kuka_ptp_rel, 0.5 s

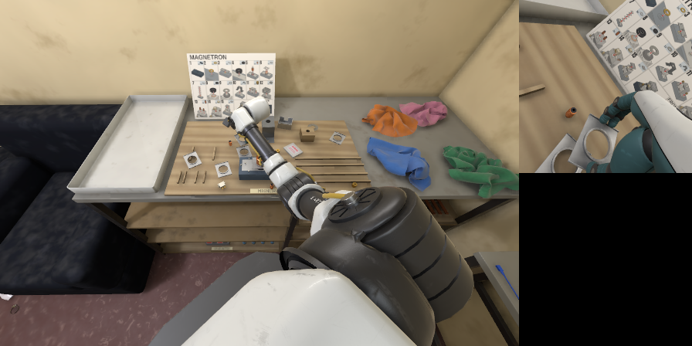R joints 28 22 77 14 -69 8, 580 -417 88, 2 -1 -100, 97 -23 2, 54, tips 14 13 125, 23 81 126, 7 83 125, -10 42 56, -22 42 51. Torso joints 442. Base. Head -41 53. Camera 48 -53 677, 45 -39 -80, -65 -76 0

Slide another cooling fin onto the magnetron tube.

PTP_REL {A1 -4.09, A2 7.62, A3 13.15, A4 14.10, A5 -7.75, A6 -6.95}
GRIP(39.3)
